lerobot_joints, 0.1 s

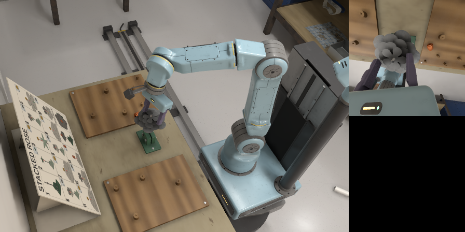R joints 19 0 -4 104 -9 76 112, 443 -127 148, 25 10 -96, 32 -95 -1, 59. Torso joints 290. Camera 799 595 1166, -34 -52 -79, -90 41 11
{"j1.pos": 19.2, "j2.pos": 0.5, "j3.pos": -4.4, "j4.pos": 104.1, "j5.pos": -9.4, "j6.pos": 76.4, "j7.pos": 112.2, "grip.pos": 82, "t1.pos": 290.4}

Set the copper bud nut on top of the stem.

{"j1.pos": 19.2, "j2.pos": 0.4, "j3.pos": -4.4, "j4.pos": 103.7, "j5.pos": -9.7, "j6.pos": 77.0, "j7.pos": 112.2, "grip.pos": 92, "t1.pos": 290.5}
